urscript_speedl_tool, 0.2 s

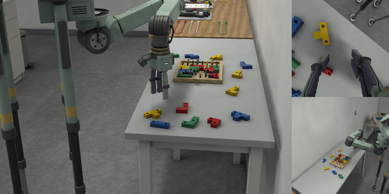R 41 597 1465, 0 100 1, -43 -1 90, 57. Base. Camera 662, -1 39 92, 100 2 0

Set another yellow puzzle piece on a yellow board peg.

speedl(in_tool([0.158, -0.155, 0.005, -0.01, 0.01, -0.39]), a=5)
rq_move(133)
set_base([0.000, 0.000, 0.00])
